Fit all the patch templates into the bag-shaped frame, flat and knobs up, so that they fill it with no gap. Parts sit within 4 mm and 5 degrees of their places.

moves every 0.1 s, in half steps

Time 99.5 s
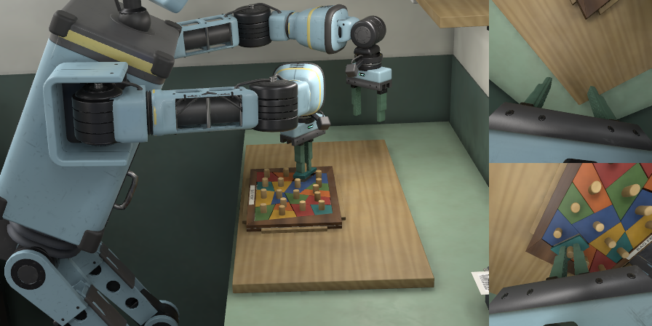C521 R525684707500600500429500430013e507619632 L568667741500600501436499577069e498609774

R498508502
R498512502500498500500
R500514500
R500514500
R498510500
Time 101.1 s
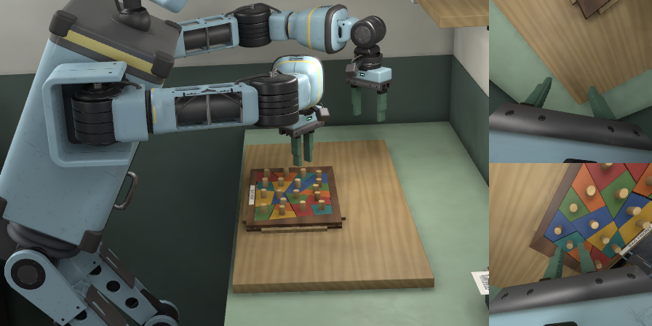C521 R525679706500600500429500429027e508616631 L568667741500600501436499577069e498609774

R494416456500500500540
R494422444500500500540
R494436440500500502540e504458442
R496458456500500502539
R497480476
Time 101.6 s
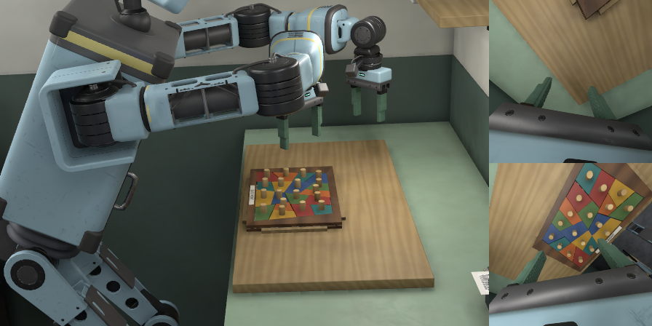C521 R523660693500600501429501429107e509605617 L568667740500600501436499577069e498609774

R500492492
R500498498
hold
hold
hold
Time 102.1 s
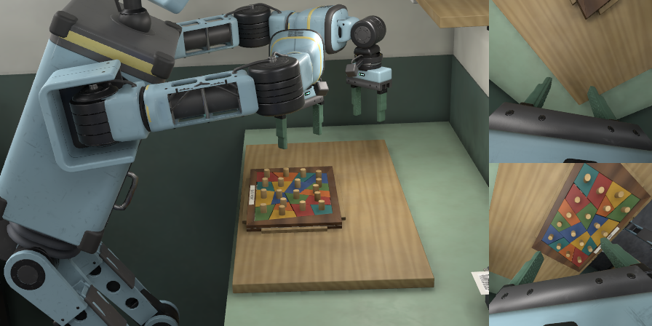C521 R523659692500600500429500429110e509604616 L568667741500600501436499577069e498609774

hold
hold
hold
hold
hold
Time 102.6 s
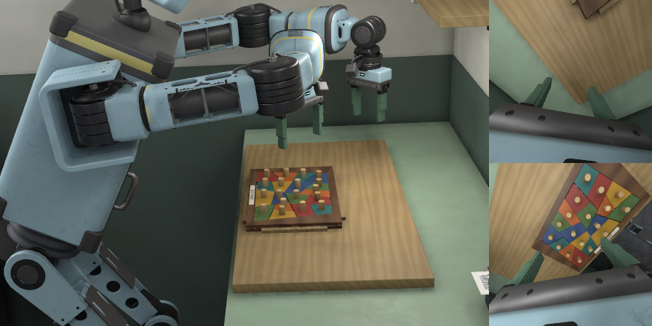C521 R523659692500600500429500429110e509604616 L568667741500600501436499577069e498609774

done
